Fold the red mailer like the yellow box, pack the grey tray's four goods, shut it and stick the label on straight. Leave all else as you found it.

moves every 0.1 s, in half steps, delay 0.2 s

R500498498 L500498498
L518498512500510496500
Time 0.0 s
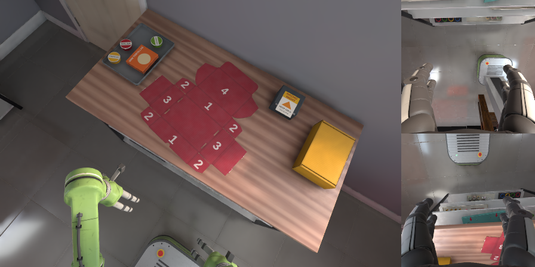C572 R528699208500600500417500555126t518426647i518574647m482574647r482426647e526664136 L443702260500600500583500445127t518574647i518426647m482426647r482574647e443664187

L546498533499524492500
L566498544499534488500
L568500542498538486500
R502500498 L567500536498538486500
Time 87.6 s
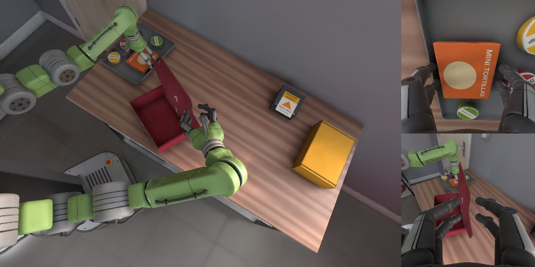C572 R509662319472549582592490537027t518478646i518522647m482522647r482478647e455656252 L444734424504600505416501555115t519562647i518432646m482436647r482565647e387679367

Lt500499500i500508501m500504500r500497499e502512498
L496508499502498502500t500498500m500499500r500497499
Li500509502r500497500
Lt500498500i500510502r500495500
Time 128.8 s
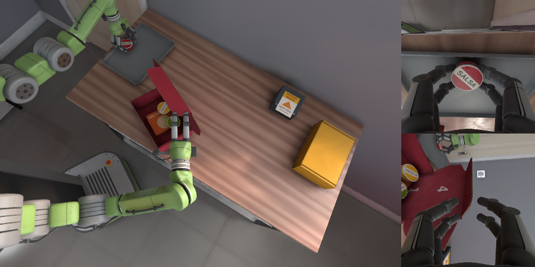C572 R497677316495509599508401510033t519475646i518525646m482525646r482476647e428698244 L425733443512599492556500583040t519526646i518470646m482471646r482526646e378680381

R539526459463496509500t500504500i500496500m500496500r500505500 L505424461500476500500
R542530463463496507500t500504500i500496500m500496500r500505500 L508450435500468500500
R544530468463496507500t500504500i500496500m500496500r500505500 L512472418500464500500
R547530476461496507500t500504500i500496500m500496500r500505499 L513480412498462500500
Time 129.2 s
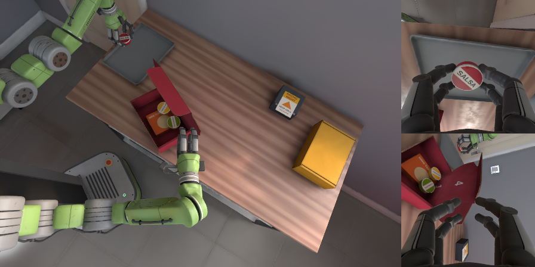C572 R504683306491532594516407533023t519481646i518520646m482520646r482482647e438691242 L426719435513599495542499591040t519526646i518470646m482471646r482526646e377676375

R549530490460496505500t500504500i500496500m500496500r500505499 L511486410498462500500
R551530504462498505500t500504500i500496500m500496500r500505500 L511486412498462500500
R552528516462498505500t500504500i500496500m500496500 L511488412498462500500
R551526524461498507500t500504500i500496500m500496500r500504500 L513488412498462500500
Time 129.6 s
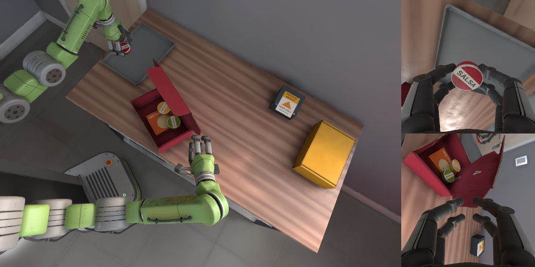C572 R515690303486556582518420557014t519486646i518515646m482515646r482487646e451680245 L428716417514599499516499599040t519526646i518470646m482471646r482526646e374679361

R550524528460498505500t500504500i500496500m500496500r500505500 L513488412498462500500
R546522529464498504500t500504500i500496500m500496500r500505500 L513488412496460500500
R528514519476498501500t500504500i500496500m500496500r500505500 L516488413496460500500
Rt500504500i500496500m500496500 L520490413498462500500
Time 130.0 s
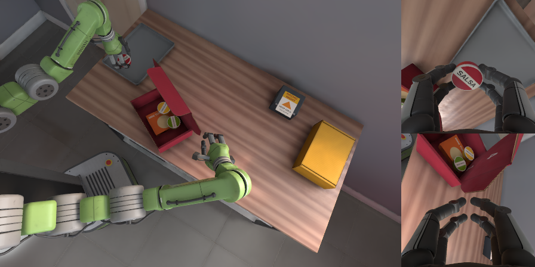C572 R526697308480574564521439577004t519491646i518511646m482511646r482492647e464667253 L431713400514599503489499599040t519526646i518470646m482471646r482526646e370678348

Rt500504500i500495500m500495500 L528492416498462500500
Ri500495500m500495500 L536494419498462500500
Rt500505498i500491496m500491496r500510496 L545498424498462500500
Rt500509496i500487494m500487494r500514494 L549500425498466500500
